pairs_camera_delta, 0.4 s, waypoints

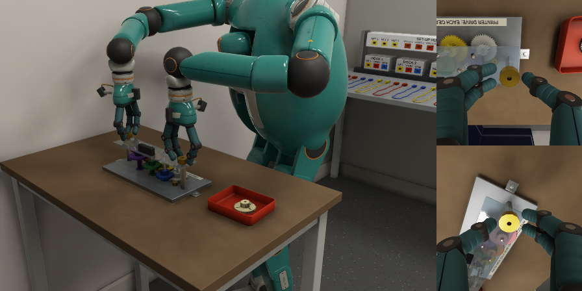R -265 -38 1258, 1 93 36, 24 -35 91, 34, tips 0 -26 145, 12 25 146, -12 25 146. L -89 27 1082, 1 94 35, 70 25 -67, 34, tips 0 26 145, 12 -25 147, -12 -25 146. Base. Camera 506, 0 -94 -35

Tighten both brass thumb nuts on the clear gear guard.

R: position x=+0 y=+0 z=+0 rotation rx=+0.0 ry=+0.0 rz=+0.0 grip=-9 thumb thumb_x=+0 thumb_y=+4 thumb_z=+0 index index_x=+0 index_y=-4 index_z=+0 middle middle_x=+0 middle_y=-5 middle_z=+0 | L: position x=+0 y=+0 z=+0 rotation rx=+0.0 ry=+0.2 rz=+0.1 grip=-10 thumb thumb_x=+0 thumb_y=-5 thumb_z=+0 index index_x=+0 index_y=+5 index_z=+0 middle middle_x=+0 middle_y=+4 middle_z=+0 | base forward=+0 left=+0 turn_left=+0.0
